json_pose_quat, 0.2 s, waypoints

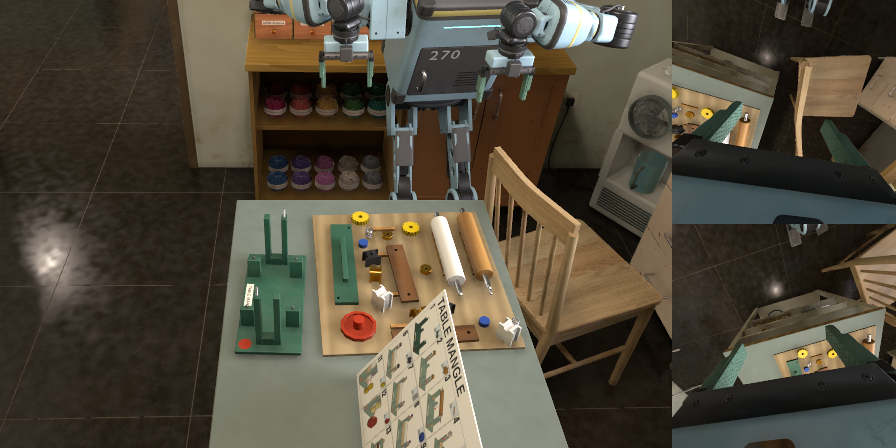R 330 -394 290, 4 5 -100, 16 99 5, 110. L 433 1 285, 0 0 -100, 0 100 0, 110. Base. Camera 1855 -695 1128, -74 14 -65, 16 99 4
{"right": {"position": [0.330, -0.394, 0.290], "rotation": [0.016, 0.078, 0.996, 0.026], "gripper": 0.110}, "left": {"position": [0.433, 0.001, 0.285], "rotation": [0.000, 0.000, 1.000, 0.000], "gripper": 0.110}, "base": [0.000, 0.000, 0.000]}

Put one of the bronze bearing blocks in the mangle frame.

{"right": {"position": [0.347, -0.402, 0.284], "rotation": [0.032, 0.162, 0.985, 0.050]}}
